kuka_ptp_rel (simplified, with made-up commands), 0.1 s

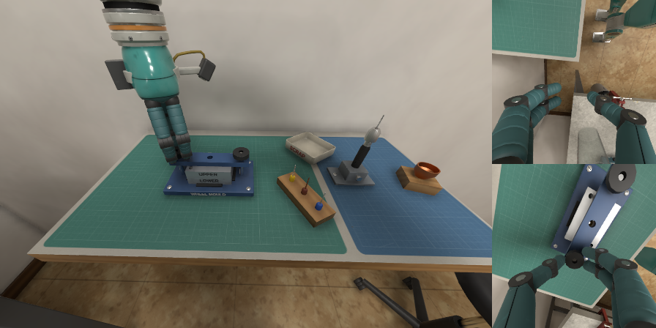R joints 90 9 -71 69 79 -88 -131, 433 123 74, -2 1 -100, -89 -46 2, 25, tips 0 -21 146, 12 20 147, -12 21 147. L joints 105 103 -109 137 -89 67 -126, 296 337 131, 0 0 -100, -100 -2 0, 38, tips 0 28 145, 12 -27 147, -12 -27 147. Torso joints 476. Base. Head 0 40. Camera 193 0 238, 76 0 -64, 0 -100 0

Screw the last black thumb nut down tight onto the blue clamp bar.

R: PTP_REL {A1 -0.34, A2 -0.19, A3 0.46, A4 -0.06, A5 -0.62, A6 -0.40, A7 7.97}
R: GRIP(16.8)
R: SET_thumb({thumb_x 0.0, thumb_y -1.5, thumb_z -0.4})
R: SET_index({index_x 0.0, index_y -1.2, index_z 0.0})
R: SET_middle({middle_x 0.0, middle_y 1.1, middle_z 0.1})
